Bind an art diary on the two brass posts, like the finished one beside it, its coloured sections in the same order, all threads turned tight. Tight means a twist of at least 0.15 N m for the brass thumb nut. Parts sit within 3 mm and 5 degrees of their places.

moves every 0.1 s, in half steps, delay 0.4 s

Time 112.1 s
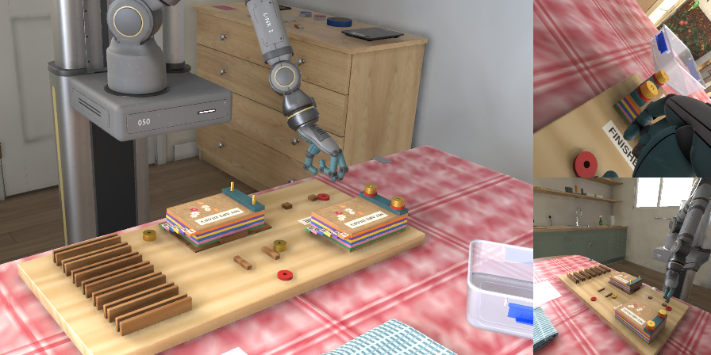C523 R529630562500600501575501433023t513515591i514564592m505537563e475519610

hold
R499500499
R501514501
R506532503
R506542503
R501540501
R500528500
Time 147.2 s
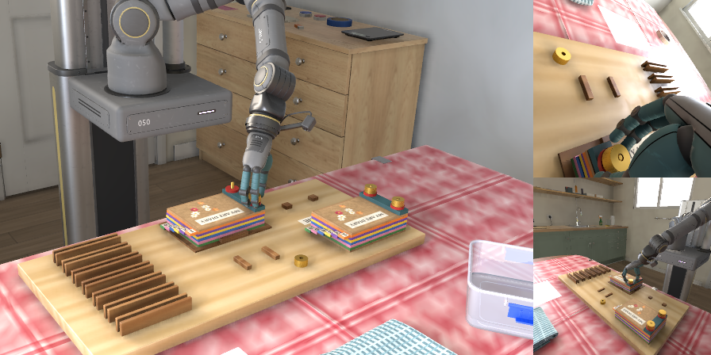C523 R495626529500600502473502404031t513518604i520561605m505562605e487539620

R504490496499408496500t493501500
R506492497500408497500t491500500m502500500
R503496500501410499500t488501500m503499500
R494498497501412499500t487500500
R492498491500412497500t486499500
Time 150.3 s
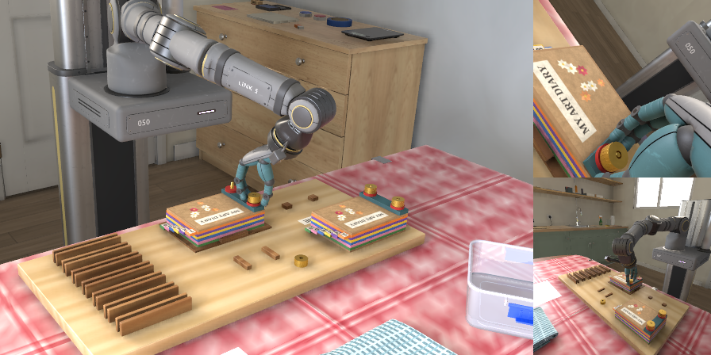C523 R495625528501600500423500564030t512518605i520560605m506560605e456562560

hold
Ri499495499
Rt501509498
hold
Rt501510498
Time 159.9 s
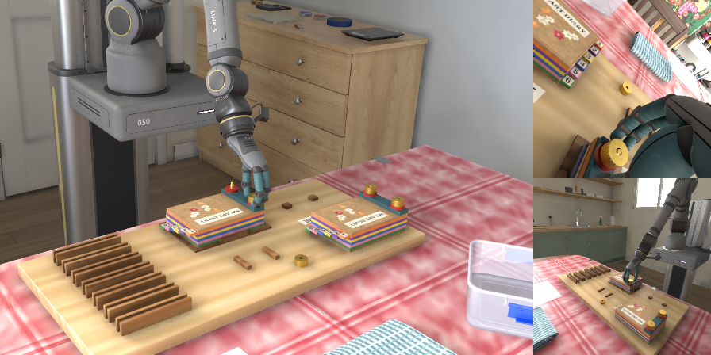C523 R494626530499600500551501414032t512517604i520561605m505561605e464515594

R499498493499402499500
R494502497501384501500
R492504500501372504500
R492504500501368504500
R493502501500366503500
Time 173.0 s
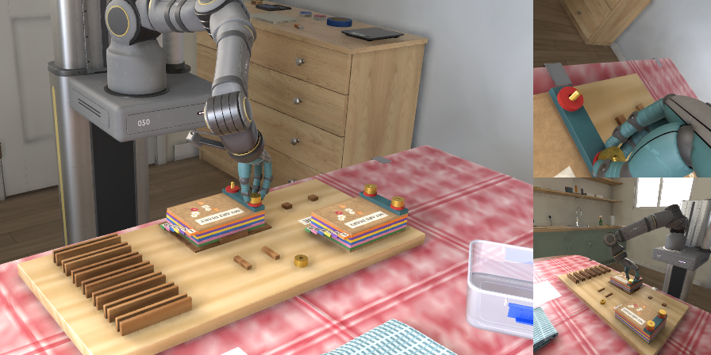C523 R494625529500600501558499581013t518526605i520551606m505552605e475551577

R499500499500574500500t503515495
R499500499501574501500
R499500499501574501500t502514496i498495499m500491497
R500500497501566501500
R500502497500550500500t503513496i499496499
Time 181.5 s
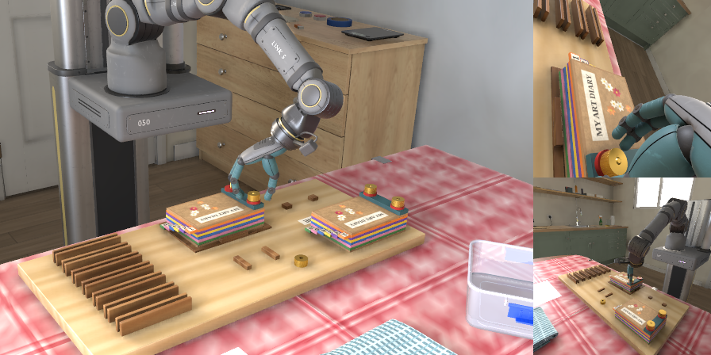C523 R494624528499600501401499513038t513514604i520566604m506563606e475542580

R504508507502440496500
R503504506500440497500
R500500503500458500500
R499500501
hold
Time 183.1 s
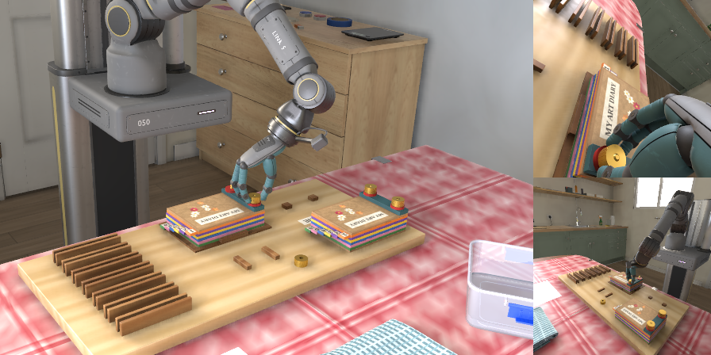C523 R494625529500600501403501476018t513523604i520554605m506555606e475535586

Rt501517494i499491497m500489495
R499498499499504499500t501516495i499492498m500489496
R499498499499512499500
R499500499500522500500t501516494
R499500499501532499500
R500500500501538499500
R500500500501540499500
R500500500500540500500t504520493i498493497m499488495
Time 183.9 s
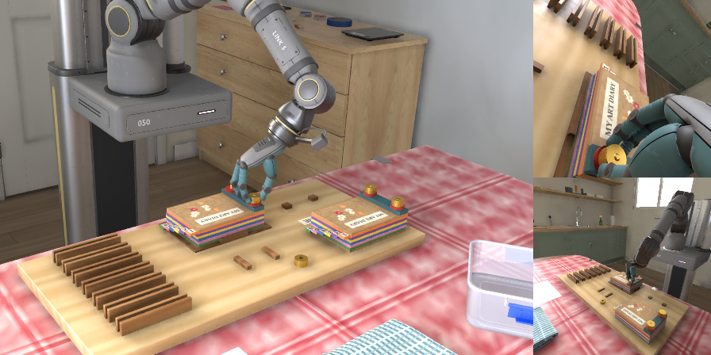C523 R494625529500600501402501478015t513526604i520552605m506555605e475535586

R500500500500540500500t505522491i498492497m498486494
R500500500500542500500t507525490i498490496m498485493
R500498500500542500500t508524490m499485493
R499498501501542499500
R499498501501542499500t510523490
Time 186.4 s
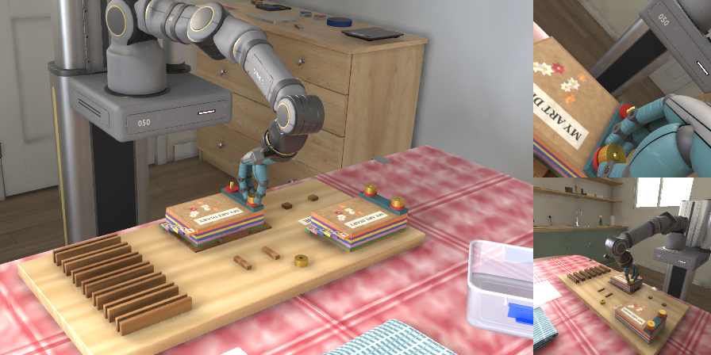C523 R494625529500600501446499584013t514527604i521552605m505553605e473560573

Rt503523490i496487495m499487494
hold
hold
hold
hold
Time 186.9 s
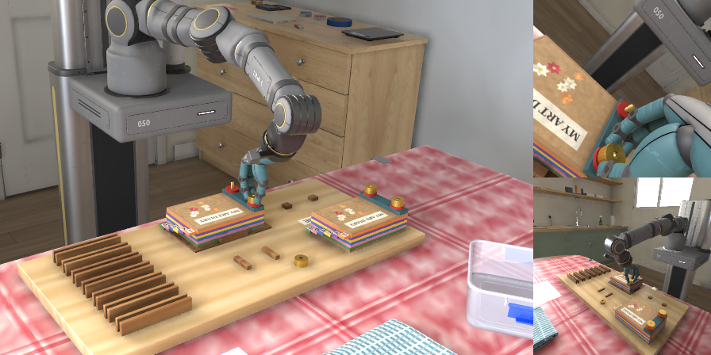C523 R494625529500600501449500586014t515527604i521552605m505553605e473561574

R500498500500498500500t502512496i499493498m501494497
R500498500500496500500t499500500i501500500m501500500
R500498500500492500500t500499500i500501500m500501500
R500498500500486500500t500498500i499501500m499502500
R500498500500466500500t500498500i499502500m499502500
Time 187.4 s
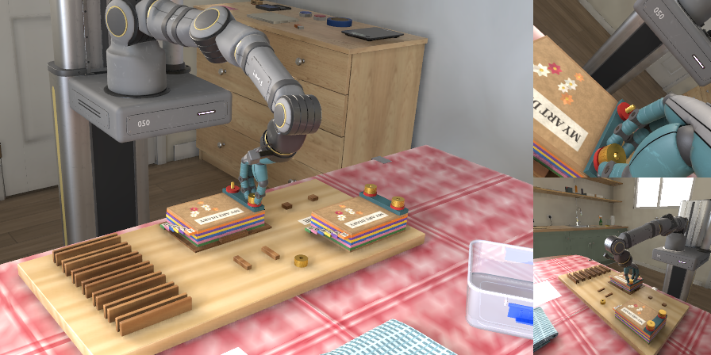C523 R494625529501600501448500586014t514527604i520553605m504553605e473561574

R500498500500444500500t500498500i499502500m500503500
R500498500499418499500t499494500i500506500m501507500
R500498500499400499500t499494500i500507500m501505500e555474580
R499498501499388499500i500504500m501503500
R499498501500384500500i500501500
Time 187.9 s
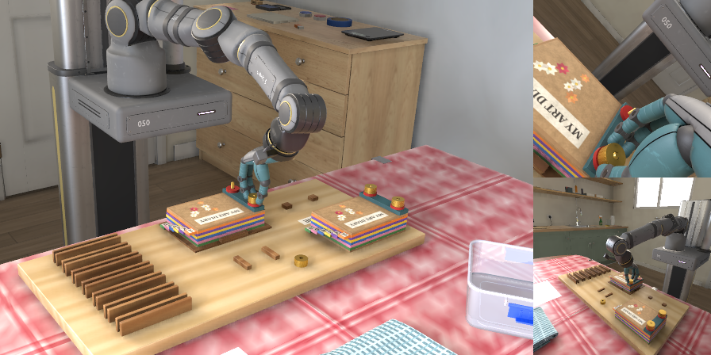C523 R495625529501600501438500578019t514524604i520556605m503556605e474561575

R499496501499382501500t499499501m501500500
R497498500499380501500
R499498501497380500500e520446610
R496498501499380499500
R497498500499382499500
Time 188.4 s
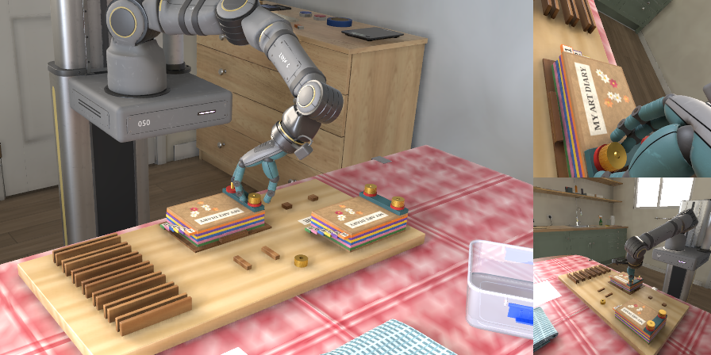C523 R495625529502600501401501516031t513518604i520562605m505561605e484555590

R496498501497388500500
R499500501499420501500
hold
hold
hold
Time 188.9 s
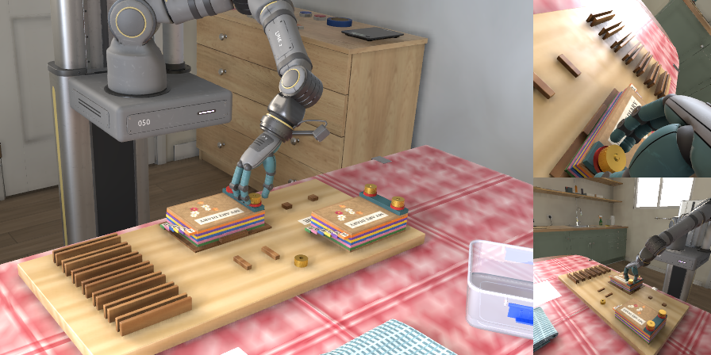C523 R495625529501600501424502435031t513518605i520561605m505561605e488543611

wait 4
R497500497
hold
hold
hold
Rt500504500i500498500m500498500
Rt500506500i500492500m500492500
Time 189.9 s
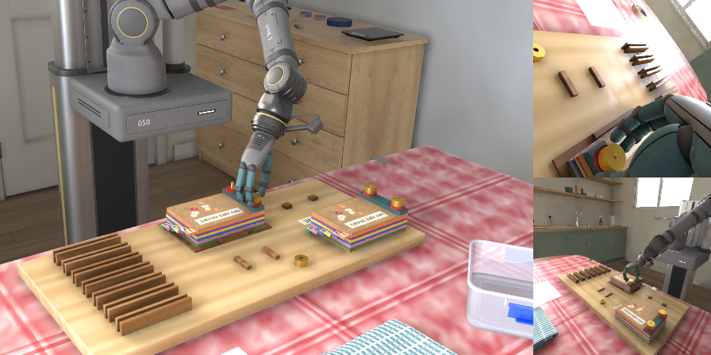C523 R495625529500600501444501417031t512518605i520561605m505561605e486537615

Rt500506500i500489500m500489500
R497500500t500506500i500495500m500495500
Rt500505500i500495500m500495500
Rt501507498i500497499m500497499
R499500499t502517494i499492497m499492496
R499500499t503526489i498487495m499487493
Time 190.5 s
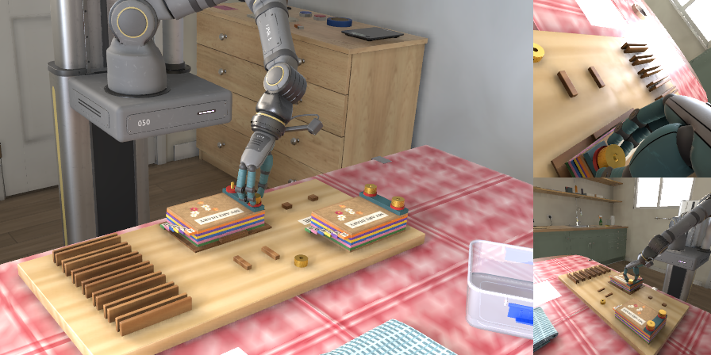C523 R494625529500600501443501418019t513523605i520554606m505554606e486537615

Rt503527488i498487495m499486493
R499498499500508500500t504527488i498486495m499485493
R499498499500518500500
R499498499500530500500
R499498499500536500500
R499498499500542500500
R499498499501544499500
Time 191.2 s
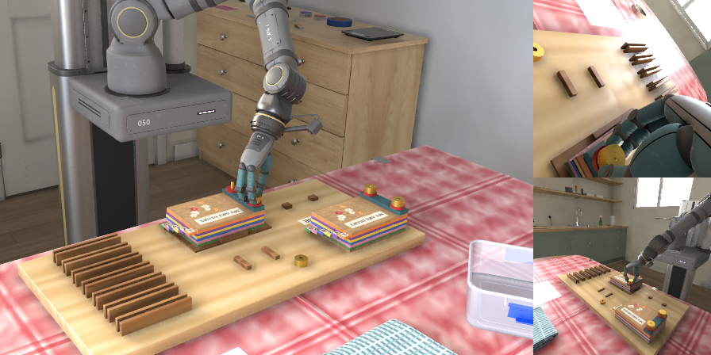C523 R494625529500600501443501418015t512525604i521552605m505553605e486537615

R499498499501544499500
R499498499500544500500
R499498499500544500500
R499498499500544500500t508526489i496486494
R497498497501544499500
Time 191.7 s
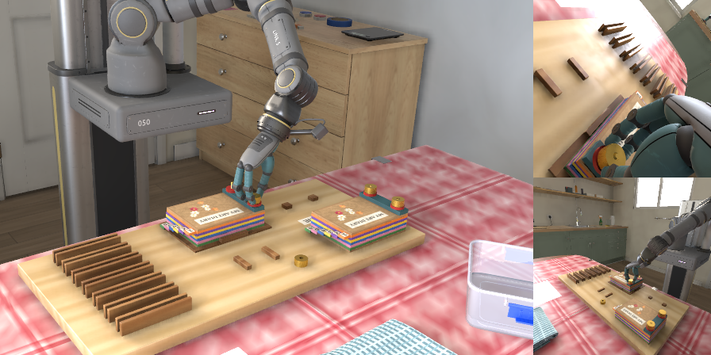C523 R494625529500600501424501435013t510526604i522551605m504552605e488542613

R499498499501544499500
R499498499500544500500
R499498499501542501500
R499498499500534500500
R499498499501526499500
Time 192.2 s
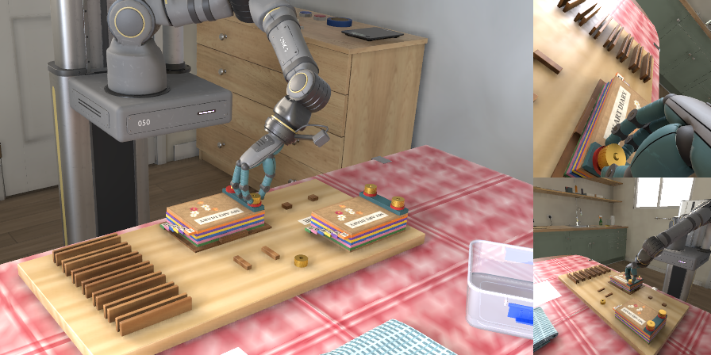C523 R494625529501600500407501462013t510526604i521551605m504552605e488547607

R499498499501518499500t509527489
R499498499501516499500
R499498499500514500500
R499498499500516500500
R499498499500524500500
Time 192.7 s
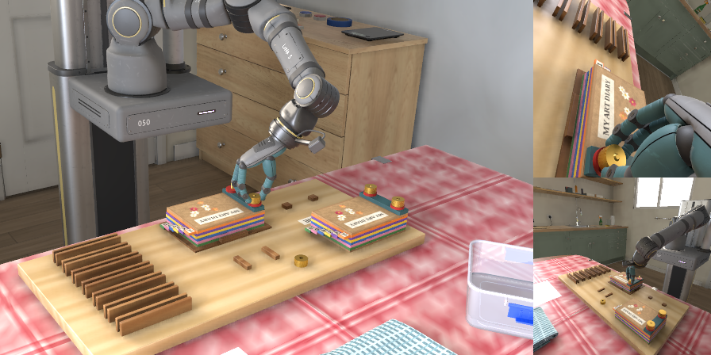C523 R494625529500600500401500489014t509526604i521551605m504552605e487551600

R499498499500534500500t509527488i497485494
R499498499500542500500
R499498499500544500500
R497498497501544499500
R497498497501544499500
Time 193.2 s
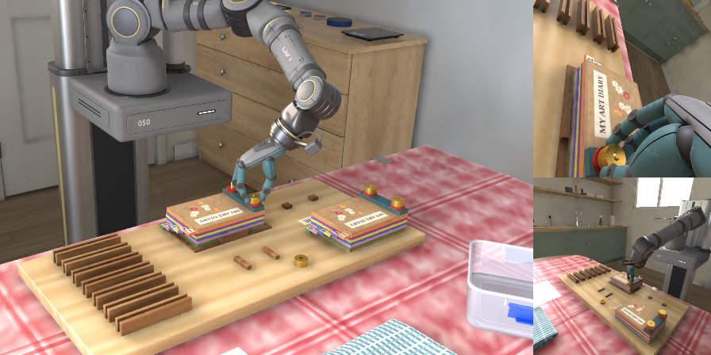C523 R494625529500600501400500501013t510526604i521552605m504552605e487552597

R497498497501544499500
R497500497500544500500
R497500497500544500500t509526489
R497498497500544500500
R499498499500536500500
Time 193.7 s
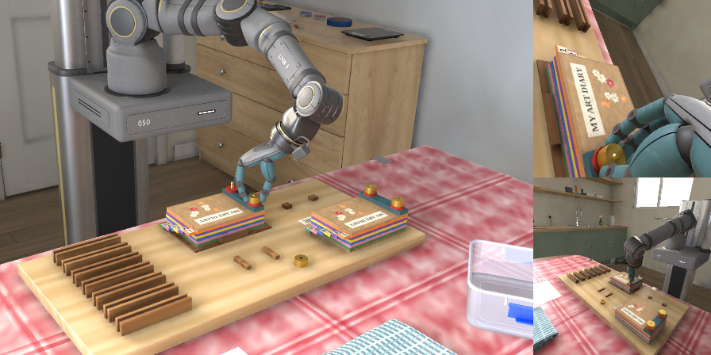C523 R494625529501600501405500531013t511526604i521552605m504551605e483556588

R499498499500526500500
R499500499500520500500
R497500497500516500500t510527489i496485494
R499500499501516499500
R499500499500516497500
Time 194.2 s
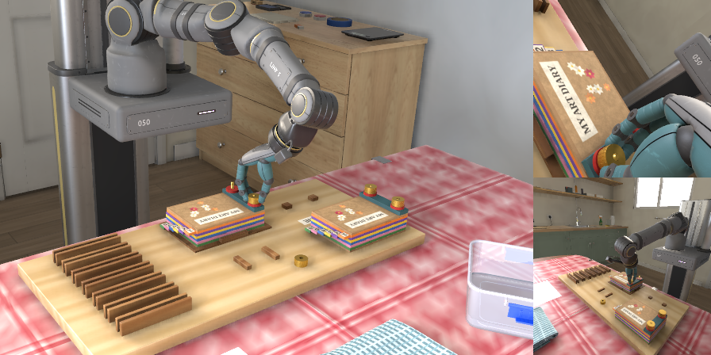C523 R494625529500600501419500558014t511526604i521551605m504552605e479559581

R500500497499516499500
R500500497500516500500t511527488
R497498497500516500500
R497498497500516500500
R497498497500514500500
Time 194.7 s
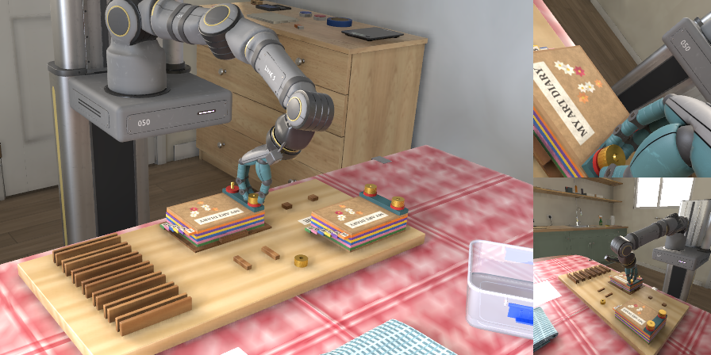C523 R494625529500600501426499568014t511525604i520551605m504552605e477560578

R497500497500516500500
R497500497500524500500
R497500497500532500500
R497498497500528500500t506526489i497482493
hold
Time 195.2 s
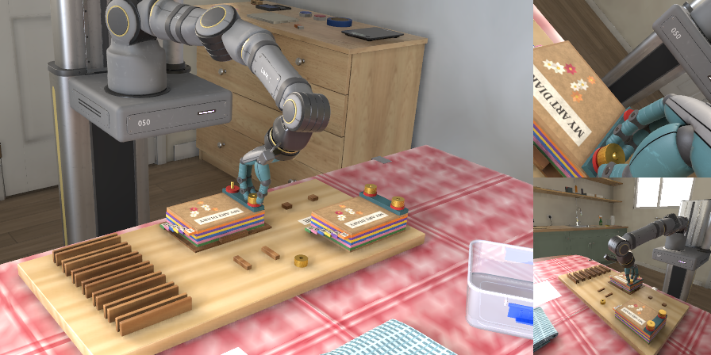C523 R494625529500600501434500575014t513526604i520553605m503551605e475560576

hold
hold
hold
R497500497500498500500t503514496i499491497m501493497
R497500497500496500500t501500500i500499500m500499500
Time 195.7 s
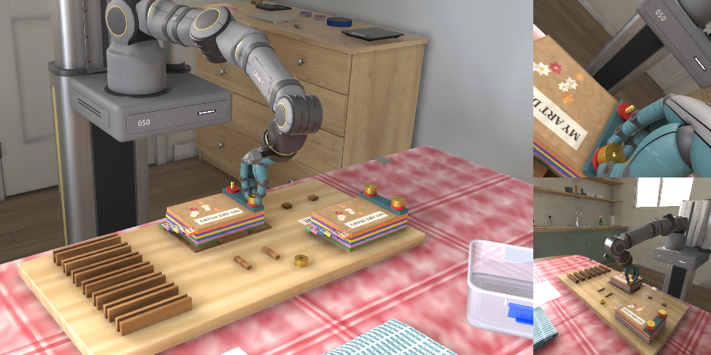C523 R494625529500600501447499585014t514526604i519553605m503551605e473561574

R497500497499492499500t500499500i500501500m500501500
R497500497499486499500t501499500i500502500m500501500
R499500499499468499500t501498500i500502500m500502500
R499500499500446500500t501497500i499502500m500502500e526498534
R500500500500420500500t500492500i500507500m500508500
R500500500500400500500t500494500i501506500m501509500
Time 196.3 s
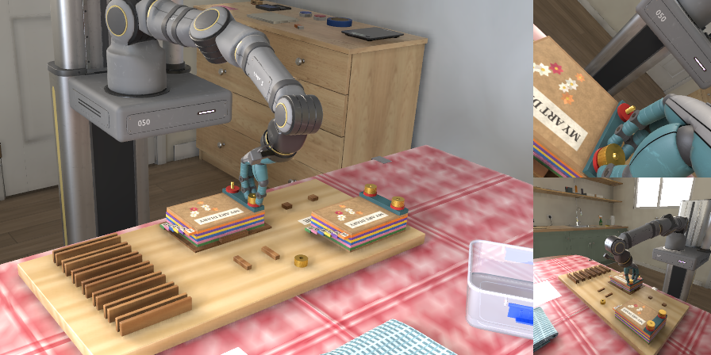C523 R494625529501600501446499584017t513524605i519555606m503552605e473561574

R499498501499390499500i502503500m502508500
R499496501497384500500t500499500m502502500
R499496501497384500500
R499496501499384501500
R499498501499384501500m500499500
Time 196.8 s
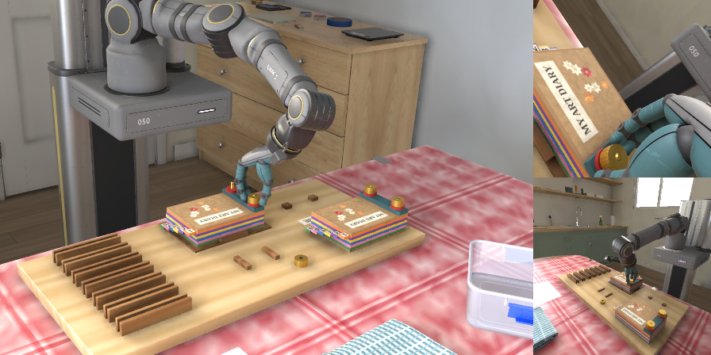C523 R494626528501600501417500555030t513518605i518561606m503560606e480559581

R499498501499384501500e507448599
R499500501499384499500
R499498501499390499500
R499498501499422501500
R499498501499456501500
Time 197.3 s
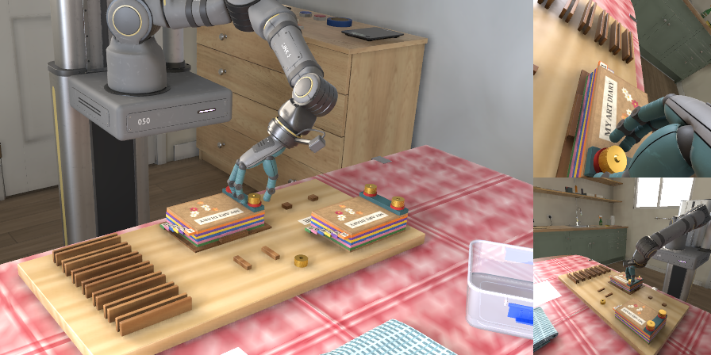C523 R494625528501600501403501475032t513517605i520561606m505562605e488549603

hold
hold
hold
hold
Rt500506500i500493500m500494500
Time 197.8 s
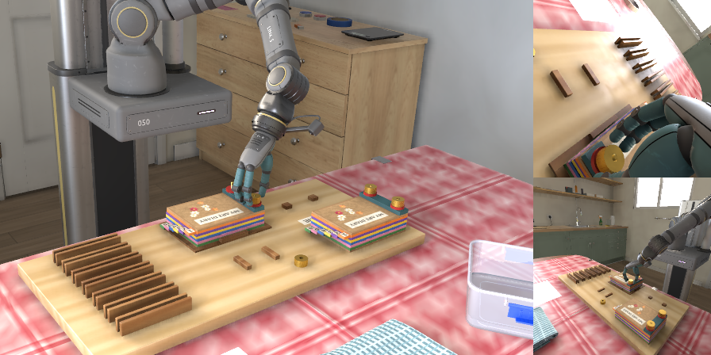C523 R494625529500600501440501420032t513517605i520561606m505561605e486538616

R500500497t500512500m500488500
Ri500493500
Rt500505500i500493500m500494500
Rt500504498i500496499m500497498
Rt501515494i499492497m500492495
R500502500t502522491i498490496m499489494
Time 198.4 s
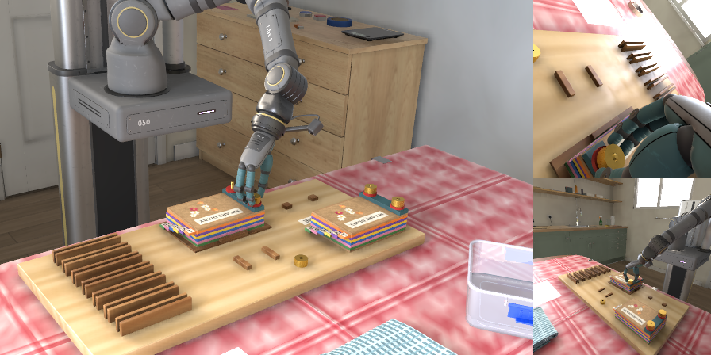C523 R494625529500600501441501419019t513524605i520555606m505554606e486538616

Rt502519493i498492497m499491496
R500500500500506500500
R499500499500514500500
R499500499500524500500m500490496
R499500499501534499500
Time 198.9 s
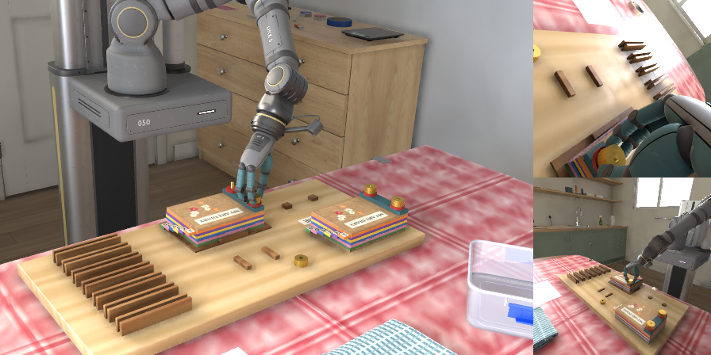C523 R494625529500600501441501419015t513525604i520552605m505553605e486538616

R499500499501540499500t503519493i499491497m500489495
R499500499500542500500t504522491i498490496m500488494
R497500500500544500500t505524490i498489496m500486493
R497498500501544501500t507525490m499485493
R497498500503544500500
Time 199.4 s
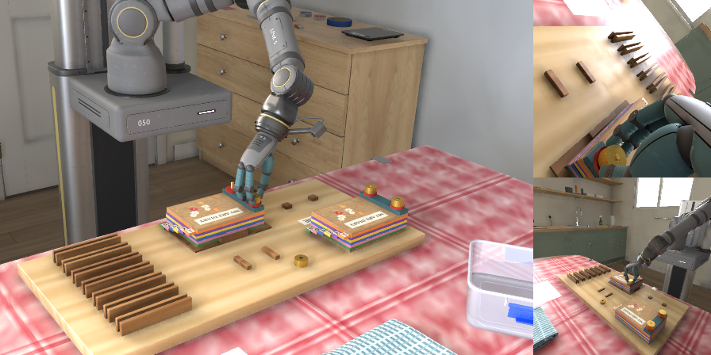C523 R495625529501600501430501428015t511526604i520552605m505554605e487541615

R497498500501544499500t510525489
R497500500500540500500
R499498499500530500500
R499498499500522500500
R499498499500518500500
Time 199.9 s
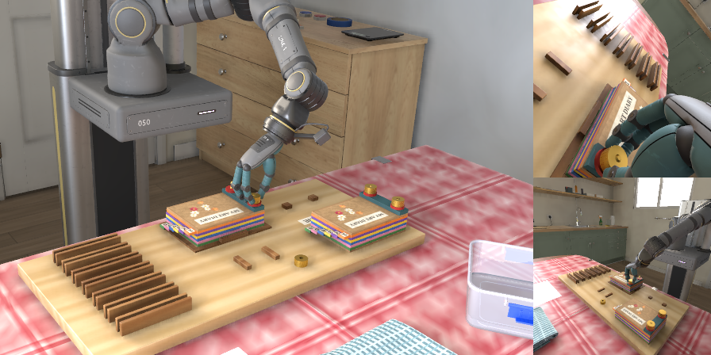C523 R495625529500600501412501453013t508526604i520550605m504553605e488546610

R497498500500516500500t511525489i497489495
R497498500501514499500
R497498500501520499500
R499498499501530499500
R499500499500538500500
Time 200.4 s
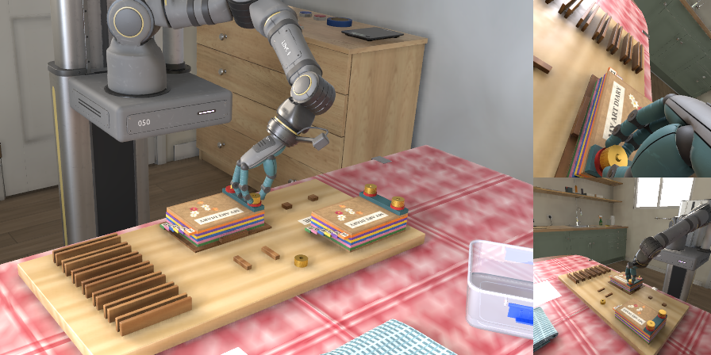C523 R495625529500600500404500472013t509527603i520551605m504553605e488549605

R499498499500542500500
R499498499500544500500
R499498499501544499500
R499500499500500500500
Rt511525489i498488496
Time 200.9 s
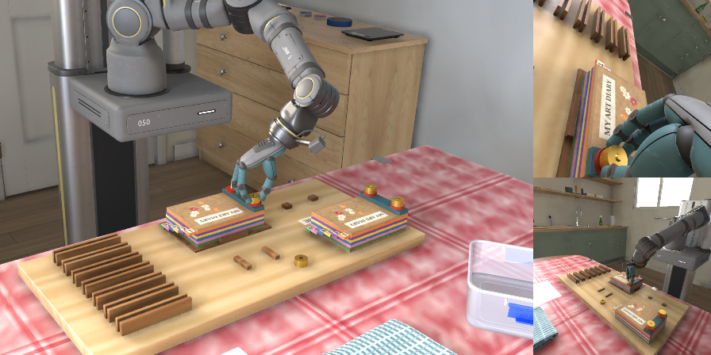C523 R494625529501600501400501490013t510526604i520551605m504553605e488551601

hold
hold
hold
Rt508524490
R499498499500498500500t504512496i499494498m501493497
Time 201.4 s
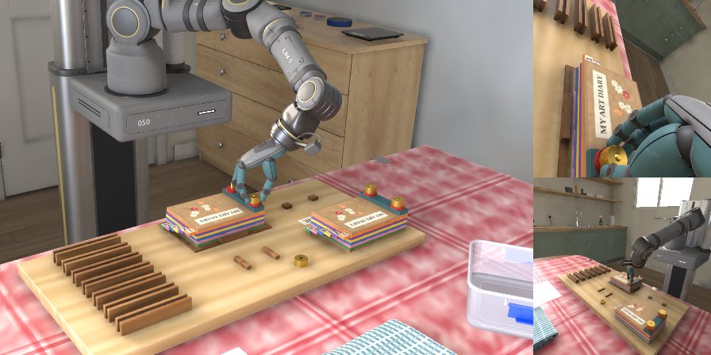C523 R494625529500600500400500500014t512526604i520551605m504553605e487553597

R499498499500496500500t500499500i500501500m500501500
R499498499500492500500
R499500499501486499500t500498500i500501500m499502500
R499500499501468499500t501498500i500502500m500502500
R499500501500448500500t501497500i500503500m500504500
R499498501499438499500t501493500i500507500m501507500
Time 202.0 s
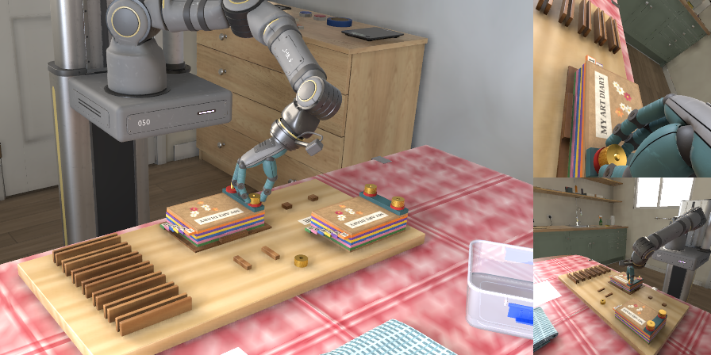C523 R494625529500600500400500497016t512525604i521553605m504554605e487553598

R499498501499440499500t500495500m501505500
R497498500500458500500
R499500499
Ri499501500m501500500
R499500499500498500500
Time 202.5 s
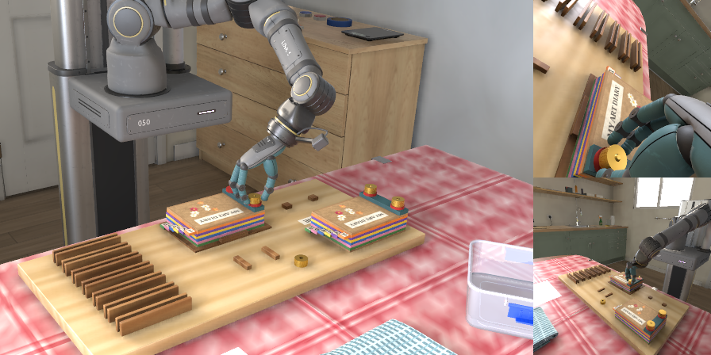C523 R494625529501600501405501468027t513520604i521558605m504560606e488549604

Rt500500501
hold
hold
Rt500505500i500495500m500494500
Rt500510500i500489500m500488500
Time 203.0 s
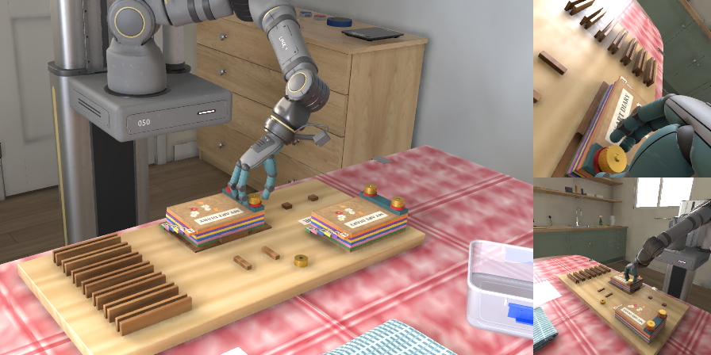C523 R494625529500600501411501455031t512518604i520561605m505561606e488546608

Rt501505499i500498500m500498499
Rt501514496i500494498m500494497
Rt502522492i499492497m499492496
Rt503528489i498488496m499488495
R497498500500504500500t503526489
R497498500500514500500i498489496m500488495
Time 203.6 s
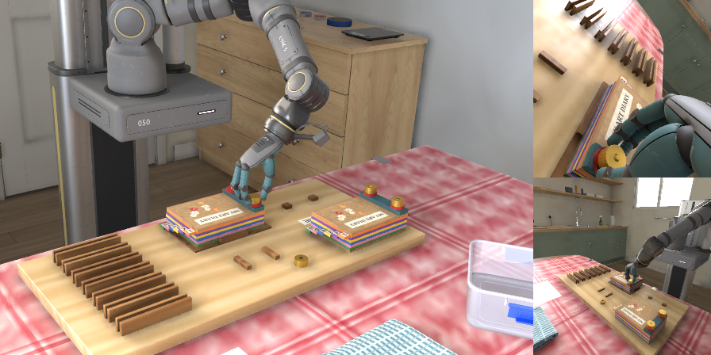C523 R494625529500600501411501455019t512523605i520554606m506554606e488546608

R497498500500524500500t502525489
R497498500500534500500
R499498499500540500500
R497498500500544500500
R497498500500544500500
